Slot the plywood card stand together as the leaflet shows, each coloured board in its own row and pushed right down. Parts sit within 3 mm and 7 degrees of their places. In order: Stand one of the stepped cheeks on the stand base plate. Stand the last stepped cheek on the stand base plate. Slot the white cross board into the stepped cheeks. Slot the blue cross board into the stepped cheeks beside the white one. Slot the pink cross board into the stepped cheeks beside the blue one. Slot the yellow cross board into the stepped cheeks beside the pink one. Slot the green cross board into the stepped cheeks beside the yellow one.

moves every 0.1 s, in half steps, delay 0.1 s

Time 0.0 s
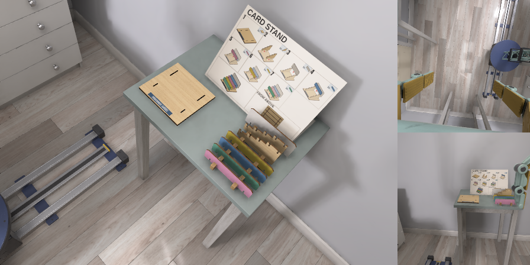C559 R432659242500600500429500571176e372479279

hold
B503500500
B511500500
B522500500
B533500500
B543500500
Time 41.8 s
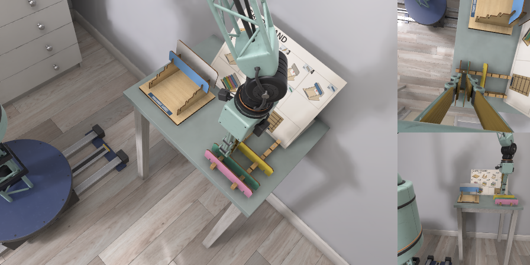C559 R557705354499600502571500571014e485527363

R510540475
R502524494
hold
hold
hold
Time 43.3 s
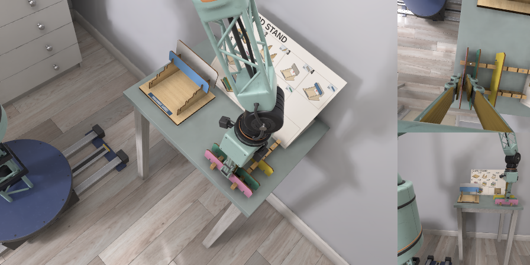C559 R560720346500600500571500571014e491540358

hold
hold
hold
hold
R500484500
R500468502
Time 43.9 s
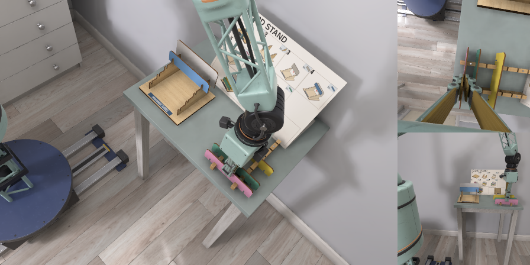C559 R560720346500600500571500571003e491540358

R498448506
R491442517
R474442550
R459448583
R449464606
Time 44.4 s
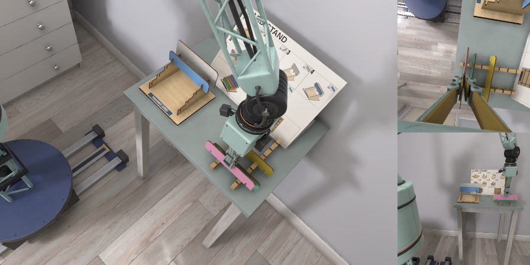C559 R559710349501600500571499570003e486529362

R445474612
R443480616
R441480616
R441480616
R443480616
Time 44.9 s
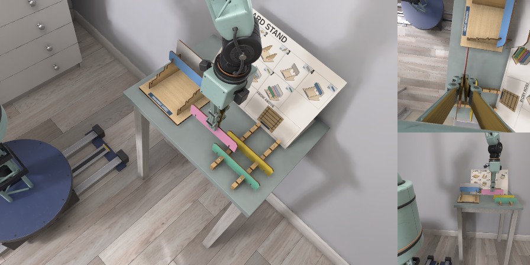C559 R544701379501600499571500570003e479516381

R441480618
R441480618504502504500
R443480618
R445482614
R448496604
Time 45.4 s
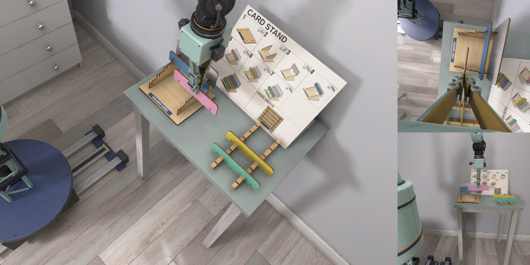C559 R529695409501600499572500570003e471507402

R455512589
R471526558
R488530529
R497522510
hold
